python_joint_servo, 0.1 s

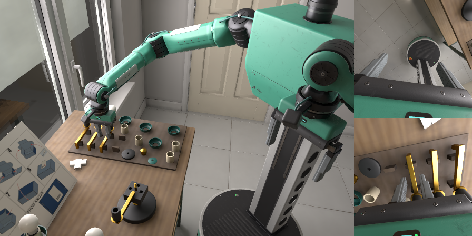R joints 51 56 -65 83 -110 79 -22, 606 -439 75, 0 0 -100, 72 -70 0, 28. L joints 101 60 -76 129 -70 105 -107, 411 253 443, 0 0 -100, 0 -100 0, 110. Torso joints 765. Base. Camera 850 454 840, -45 -66 -60, -84 54 4
right.servo_j([0.895, 0.969, -1.138, 1.441, -1.919, 1.382, -0.378])
right.gripper.move(0.028)
left.servo_j([1.768, 1.048, -1.323, 2.255, -1.222, 1.826, -1.876])
left.gripper.move(0.110)
torso.move(0.765)
base.move(0.000, 0.000, 0.000)

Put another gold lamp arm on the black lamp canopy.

right.servo_j([0.892, 0.964, -1.140, 1.434, -1.923, 1.377, -0.381])
